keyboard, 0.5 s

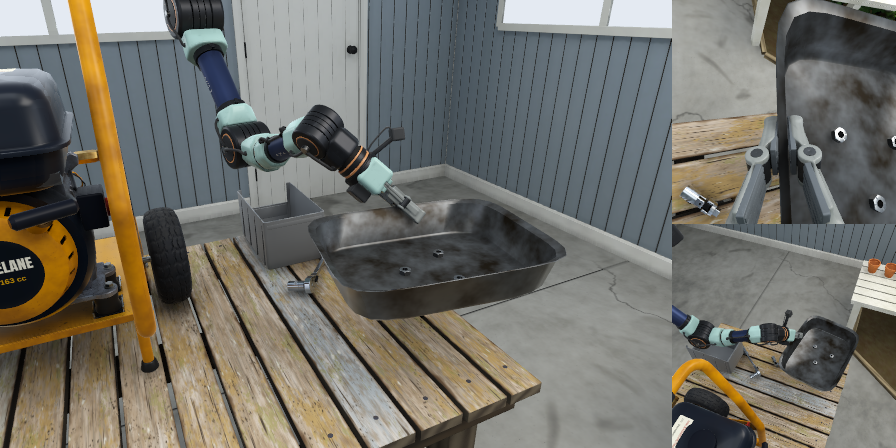R 140 353 824, 75 66 -4, 25 -34 -91, 6. Base. Camera 563, -1 41 91, 100 1 0

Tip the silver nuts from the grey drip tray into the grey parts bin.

> r1 x6 B -110 -32 0.0
